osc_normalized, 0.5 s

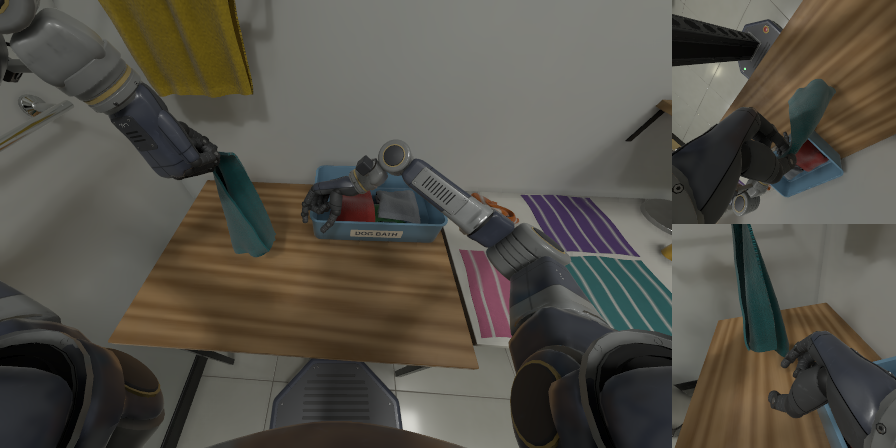R 448 51 182, -53 37 -76, 53 85 4, 23, tips 15 20 124, 15 74 125, 7 43 74, -10 40 66, -21 39 59. L 434 209 388, 75 -30 -59, 64 8 76, 0, tips 19 -38 123, 16 -54 124, 7 -45 63, -10 -43 56, -22 -41 51. Base. Head 0 52. Camera 108 0 614, 61 0 -79, 0 -100 0

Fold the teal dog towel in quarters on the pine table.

[-0.128, 0.080, 0.021, 0.057, 0.073, -0.490, 0.55, -0.005, 0.004, 0.000, -0.001, -0.006, 0.003, -0.001, 0.000, 0.006, 0.000, 0.000, 0.000, 0.000, 0.000, 0.000, 0.000, 0.000, 0.000, 0.000, 0.000, 0.000, 1.00, 0.000, 0.000, 0.000, 0.000, 0.000, 0.000, 0.000, 0.000, 0.000, 0.000, 0.000, 0.000, 0.000, 0.000, 0.000, 0.000, 0.000, 0.000, 0.000, 0.000]
